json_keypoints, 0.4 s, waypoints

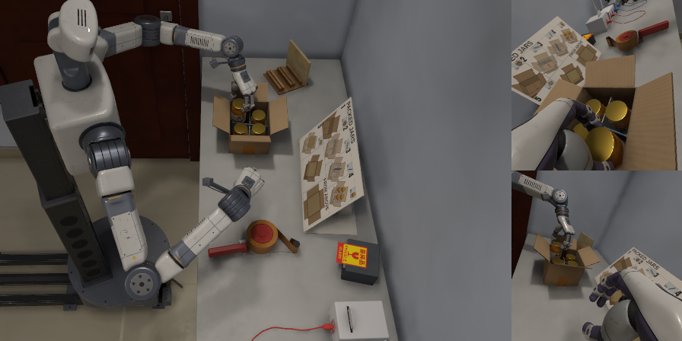R 448 -284 222, 10 41 -91, 78 53 33, 31, tips 15 24 124, 24 70 126, 6 69 125, -10 41 66, -21 39 59. L 596 102 143, -15 -4 -99, -34 94 1, 46, tips 14 -12 125, 24 -73 126, 6 -74 126, -10 -43 56, -22 -41 51. Base. Camera 53 -1085 1550, 28 51 -81, 92 -39 7
{"right": {"points": [435.5, -332.4, 330.7, 428.3, -297.2, 213.4, 467.8, -270.3, 230.0], "thumb": [15.0, 23.8, 124.4], "index": [23.5, 69.6, 125.7], "middle": [6.3, 69.2, 125.2], "ring": [-10.0, 40.7, 66.4], "little": [-21.1, 39.4, 59.4]}, "left": {"points": [614.4, 107.5, 261.0, 585.1, 133.4, 142.9, 607.3, 71.4, 142.2], "thumb": [14.4, -12.2, 124.6], "index": [23.7, -72.5, 125.7], "middle": [6.3, -73.6, 125.7], "ring": [-9.8, -43.0, 55.6], "little": [-21.6, -41.4, 50.7]}, "base": [0.0, 0.0, 0.000]}

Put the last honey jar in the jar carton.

{"right": {"points": [435.1, -332.4, 330.8, 428.0, -297.2, 213.6, 467.4, -270.3, 230.2], "thumb": [15.0, 23.7, 124.3], "index": [24.3, 70.1, 125.7], "middle": [6.3, 69.1, 125.2], "ring": [-10.0, 40.6, 65.9], "little": [-20.8, 39.5, 59.5]}, "left": {"points": [619.4, 95.7, 223.7, 592.7, 114.7, 105.4, 610.0, 66.6, 104.8], "thumb": [18.3, -43.2, 117.6], "index": [21.9, -57.6, 122.4], "middle": [5.8, -58.3, 121.0], "ring": [-10.0, -42.8, 55.6], "little": [-21.0, -40.9, 51.6]}}
